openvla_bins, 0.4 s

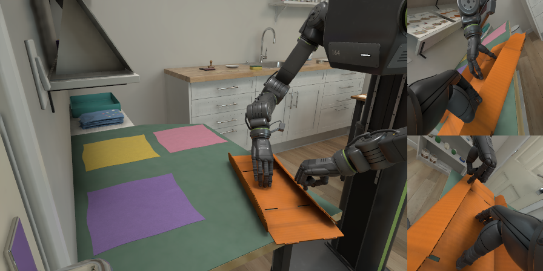R 194 126 815, 1 92 38, -1 38 -92, 81, tips 13 -10 103, 18 89 104, 3 90 105, -10 90 102, -24 88 86. L 274 142 702, -21 86 47, 87 39 -31, 0, tips 18 -37 67, 16 -34 102, 5 -36 62, -8 -33 56, -19 -33 51. Base. Camera 435, -1 -93 -37

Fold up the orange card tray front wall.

128 128 128 128 128 128 255 128 128 128 128 128 128 128 128 128 128 128 128 128 128 128 128 128 128 128 128 128 0 128 128 128 128 126 128 128 128 128 128 128 128 128 128 128 128 128 128
